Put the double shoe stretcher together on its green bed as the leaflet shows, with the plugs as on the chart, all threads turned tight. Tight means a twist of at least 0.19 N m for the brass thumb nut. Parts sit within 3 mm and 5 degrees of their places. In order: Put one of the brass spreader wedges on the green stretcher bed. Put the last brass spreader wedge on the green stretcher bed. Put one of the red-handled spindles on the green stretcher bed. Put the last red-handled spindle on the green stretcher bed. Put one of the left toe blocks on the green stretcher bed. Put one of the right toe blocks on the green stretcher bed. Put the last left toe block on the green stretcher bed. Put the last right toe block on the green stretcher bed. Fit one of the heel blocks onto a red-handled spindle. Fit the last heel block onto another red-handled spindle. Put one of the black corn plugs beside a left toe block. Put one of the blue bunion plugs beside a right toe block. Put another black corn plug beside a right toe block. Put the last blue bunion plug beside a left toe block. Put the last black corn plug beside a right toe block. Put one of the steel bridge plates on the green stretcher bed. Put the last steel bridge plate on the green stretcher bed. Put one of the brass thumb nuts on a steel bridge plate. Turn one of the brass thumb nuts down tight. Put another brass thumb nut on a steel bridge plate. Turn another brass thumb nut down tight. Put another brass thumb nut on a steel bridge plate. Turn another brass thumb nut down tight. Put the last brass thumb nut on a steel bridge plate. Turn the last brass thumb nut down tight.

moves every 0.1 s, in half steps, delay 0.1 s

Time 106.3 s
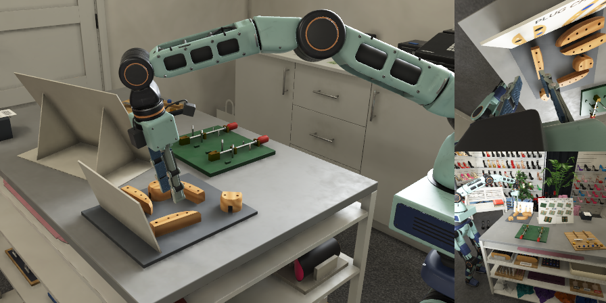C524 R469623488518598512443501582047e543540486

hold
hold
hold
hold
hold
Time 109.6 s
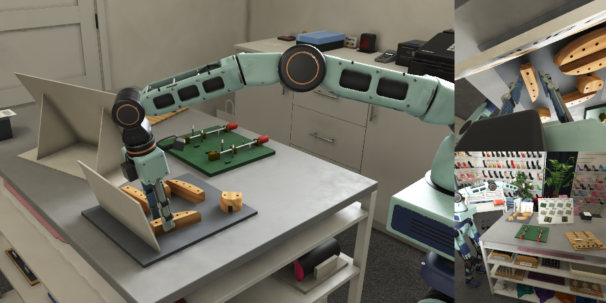C524 R463645494517598512442500582040e537556487

hold
hold
hold
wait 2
R500488500
R502476501
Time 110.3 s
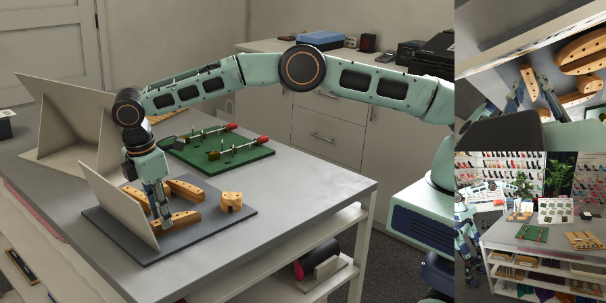C524 R463645494517598512442500582030e537556487

R511460509500502500500
R523450520502508501500
R540452533504528505500
R556464546509550508500
R572474559511562509500
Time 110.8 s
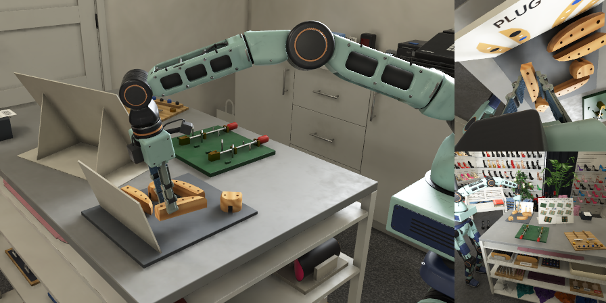C524 R467635498515598512451497587030e542542490

R580476564510564511500
R586478570510564511500
R587478571509564508500
R586480570509564508500
R584480569508566510500
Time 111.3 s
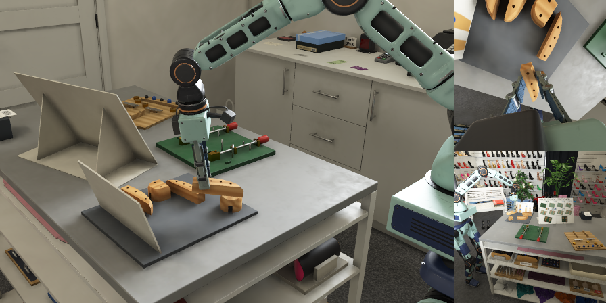C524 R489628516511599513510486599030e558518496

R586478570508566510500
R585478572508566510500
R584480569508566510500
R586480570507564512500
R585480572507564512500
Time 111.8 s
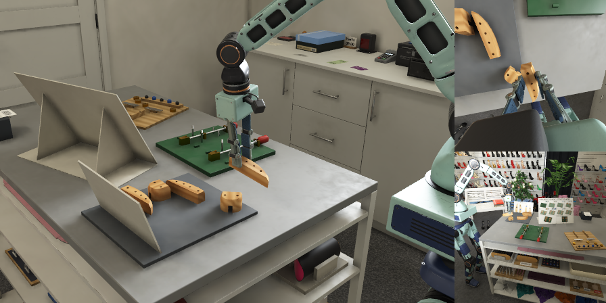C524 R512623535508599513567485572030e574504497

R585480572507566512500
R586482570505566510500
R586484570505566510500
R585488572504566512500
R583490571504564512500
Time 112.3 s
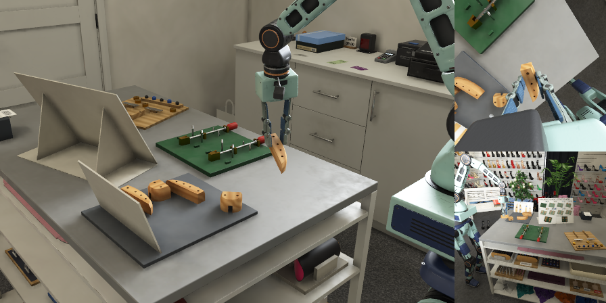C524 R533618553505599514597492524030e587497498

R585492572504564512500
R586494570504566512500
R581496569503566514500
R584498569501566513500
R585502572501566513500
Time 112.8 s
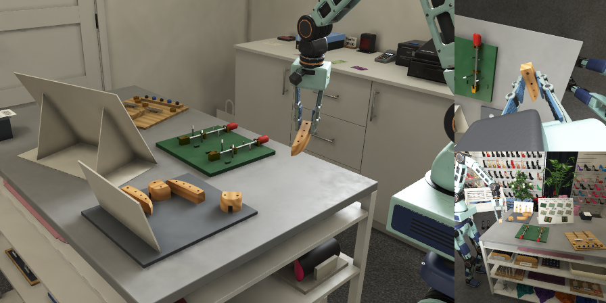C524 R559616574501599515590506457030e594495502

R583504571501564513500
R583504571501564513500
R583506571501564513500
R581506569500564514500
R585506572500566514500
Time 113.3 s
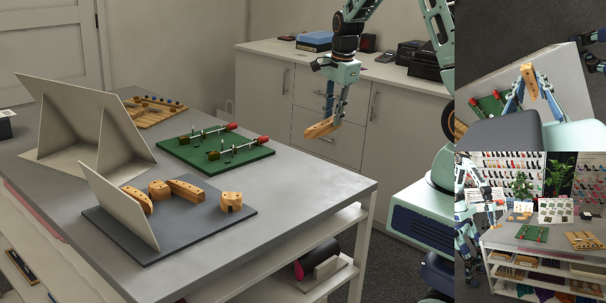C524 R580617592498599515552514416030e597498511

R583506571500564514500
R583506571500564514500
R585506572498566513500
R585506572497566515500
R583506571497564515500
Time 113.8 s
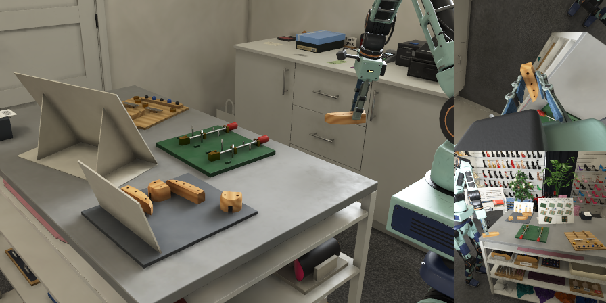C524 R606619613494598517485516402030e601505526

R579506566498560513500
R570504557498554511500
R562504552498546511500
R548504540499536509500
R537502531500528507500
